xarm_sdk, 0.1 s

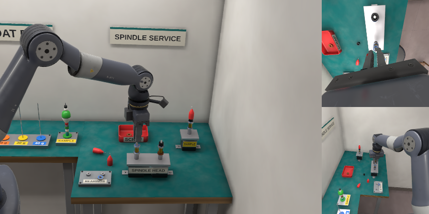R 584 82 155, 0 0 -100, -5 -100 0, 12. Base. Camera 186 -1042 921, 34 81 -48, 93 -36 6
arm.set_servo_cartesian([583.5, 82.0, 155.3, 179.9, 0.2, -3.0])
arm.set_gripper_position(95)
base.move(0.0, 0.0, 0.0)

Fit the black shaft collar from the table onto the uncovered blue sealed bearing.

arm.set_servo_cartesian([586.4, 110.2, 165.6, 180.0, 0.2, -3.0])
arm.set_gripper_position(196)
base.move(-0.2, 0.0, 0.0)
